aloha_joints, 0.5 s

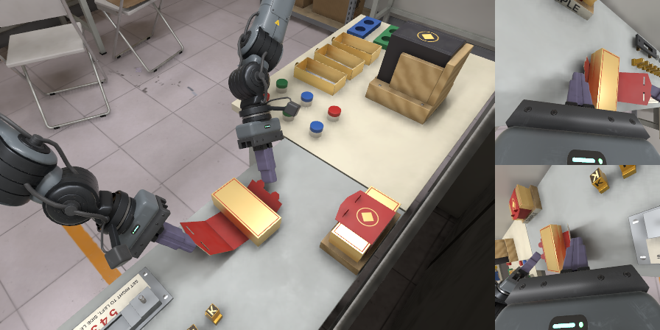R joints 7 52 -43 80 -22 3 -88, 457 -322 68, 51 47 -73, -6 -82 -57, 0. L joints 36 9 -101 66 13 -36 -78, 455 -94 42, 61 -37 -70, -7 -91 42, 0. Torso joints 627. Camera 729 -435 611, -45 45 -77, 73 69 -2
[0.621, 0.149, -1.758, 1.150, 0.231, -0.632, -1.359, 0.00, 0.125, 0.913, -0.755, 1.393, -0.387, 0.054, -1.541, 0.00, 0.627]

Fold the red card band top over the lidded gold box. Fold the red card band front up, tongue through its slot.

[0.605, 0.116, -1.760, 1.079, 0.265, -0.470, -1.325, 0.01, 0.239, 0.807, -0.811, 1.201, -0.517, 0.215, -1.556, 0.00, 0.627]
